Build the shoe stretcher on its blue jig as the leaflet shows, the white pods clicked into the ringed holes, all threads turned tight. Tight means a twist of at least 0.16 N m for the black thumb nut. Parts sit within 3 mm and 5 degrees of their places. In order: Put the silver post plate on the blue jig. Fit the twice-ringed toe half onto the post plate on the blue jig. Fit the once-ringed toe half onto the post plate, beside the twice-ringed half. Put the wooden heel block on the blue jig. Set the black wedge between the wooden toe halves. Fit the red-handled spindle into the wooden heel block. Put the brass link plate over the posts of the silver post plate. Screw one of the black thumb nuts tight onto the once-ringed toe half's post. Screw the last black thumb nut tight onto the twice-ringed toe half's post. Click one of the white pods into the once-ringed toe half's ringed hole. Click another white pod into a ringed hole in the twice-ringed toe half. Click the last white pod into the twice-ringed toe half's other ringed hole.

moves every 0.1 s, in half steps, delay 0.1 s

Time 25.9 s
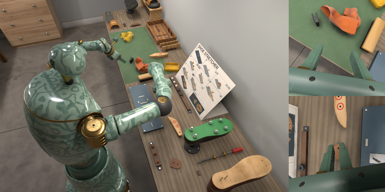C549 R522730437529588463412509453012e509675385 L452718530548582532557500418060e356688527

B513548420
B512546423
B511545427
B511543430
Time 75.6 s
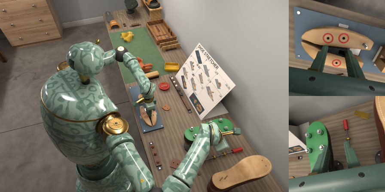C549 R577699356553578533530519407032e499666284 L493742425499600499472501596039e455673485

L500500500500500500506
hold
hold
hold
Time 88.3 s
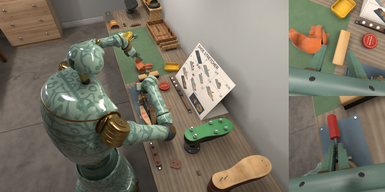C549 R479737473468578554594520527007e517718378 L482708519553582522538500407045e386687524

R500498500508502503500
R499506498
R499510498
R499510498
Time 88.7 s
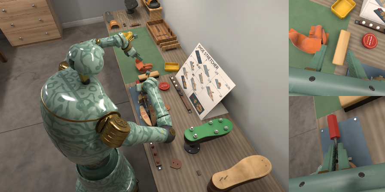C549 R479737473468575558594520526007e516721375 L482708519553582522538500407045e386687524

R499510498
R499510498
R498510501
R498508501
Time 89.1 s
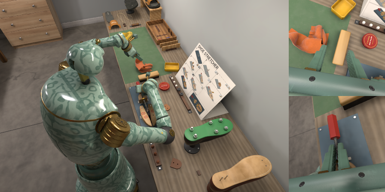C549 R479740473468575558594520526007e515722374 L482708519553582522538500407045e386687524

R499508498
R501510497
R500510500
R500510500
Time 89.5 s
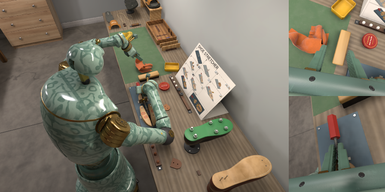C549 R479742473468575558594520526007e514723374 L482708519553582522538500407045e386687524

R499510498497500499500
R499510498495500498500
R499510498495500498500
R499514498495500498500
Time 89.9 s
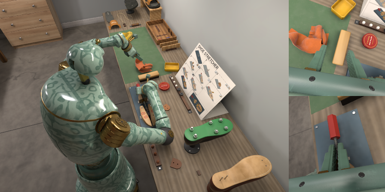C549 R479744473468576556594520526007e514723374 L482708519553582522538500407045e386687524

R500496500503500501500
hold
hold
hold
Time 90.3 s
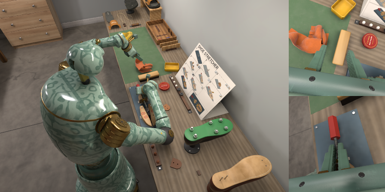C549 R479744473468576557594521526007e514723374 L482708519553582522538500407045e386687524

R499498498
hold
R499496498505500502500
R499490498512500505500
R500492500512502505500
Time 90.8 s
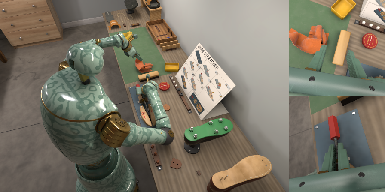C549 R479744473468575558594521526007e514724374 L482708519553582522538500407045e386687524

R500500500
R499508498497500499500
R499510498
R499510498495500498500
